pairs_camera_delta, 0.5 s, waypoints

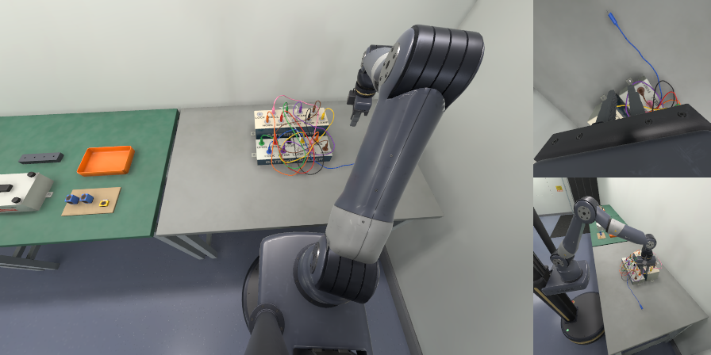R 325 -215 756, 8 50 86, -25 85 -47, 23. Base. Camera 740, 0 -50 -87

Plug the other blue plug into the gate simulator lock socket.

position x=+50 y=+26 z=-15 rotation rx=-3.5 ry=+12.1 rz=-17.5 | base forward=+0 left=+0 turn_left=+0.0
